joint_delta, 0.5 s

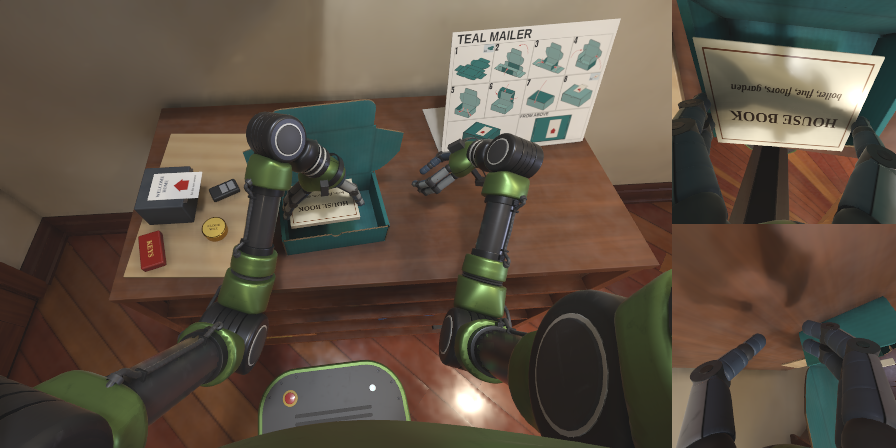R joints 22 10 110 26 -80 -154, 575 -280 60, 19 60 -78, -88 45 13, 40, tips 0 -29 146, 12 28 147, -12 28 147. L joints -24 20 112 37 -108 135, 492 -25 101, 0 1 -100, 4 -100 -1, 126, tips 0 83 140, 12 -81 142, -12 -81 143. Torso joints 466. Base. Camera 100 -9 715, 49 -6 -87, -11 -99 0

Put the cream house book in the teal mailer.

R500500500501500500499t500501500i500500500m500500500 L478470422478601450500t500477508i500519507m500519507
